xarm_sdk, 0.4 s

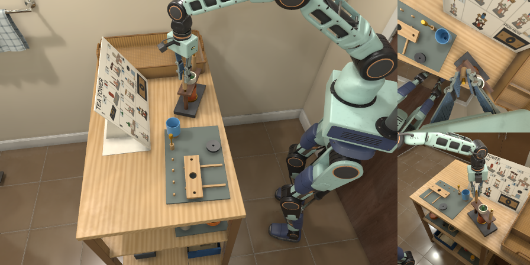R 635 43 214, 0 0 -100, 93 -38 0, 18. Base. Camera 308 851 969, 19 -58 -79, -95 -31 0
arm.set_servo_cartesian([634.7, 43.3, 213.5, 179.8, 0.1, 67.9])
arm.set_gripper_position(111)
base.move(0.0, 0.0, 0.0)

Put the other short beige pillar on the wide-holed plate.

arm.set_servo_cartesian([634.8, 43.1, 204.7, 179.7, 0.0, 67.9])
arm.set_gripper_position(75)
